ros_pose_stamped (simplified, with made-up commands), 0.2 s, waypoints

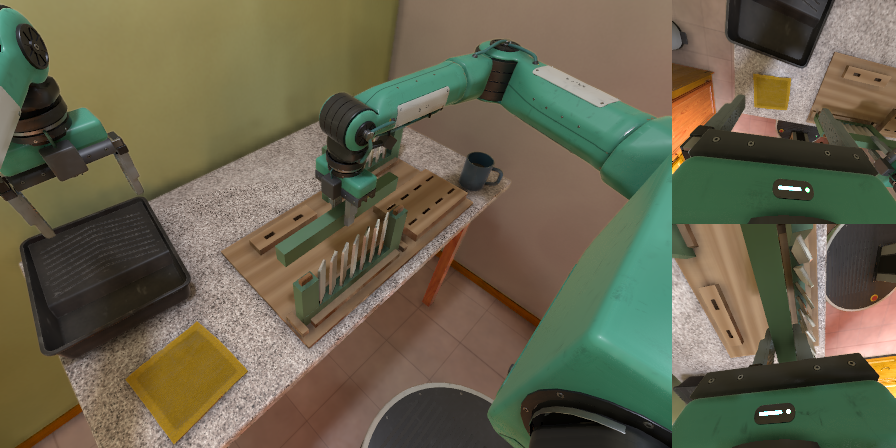R 517 -28 203, 0 0 -100, -100 3 0, 26. L 680 320 352, 0 0 -100, 0 -100 0, 110. Camera 201 340 701, 45 -50 -74, -72 -70 3
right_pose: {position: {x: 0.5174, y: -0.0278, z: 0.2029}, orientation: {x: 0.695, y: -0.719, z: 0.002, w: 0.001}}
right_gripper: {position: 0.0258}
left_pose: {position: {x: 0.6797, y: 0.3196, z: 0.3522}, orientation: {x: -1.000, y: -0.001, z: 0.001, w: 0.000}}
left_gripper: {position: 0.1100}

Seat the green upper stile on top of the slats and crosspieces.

right_pose: {position: {x: 0.4843, y: -0.0266, z: 0.1982}, orientation: {x: 0.695, y: -0.719, z: 0.001, w: 0.003}}
right_gripper: {position: 0.0003}
left_pose: {position: {x: 0.6796, y: 0.3194, z: 0.3524}, orientation: {x: -1.000, y: -0.001, z: 0.001, w: 0.000}}
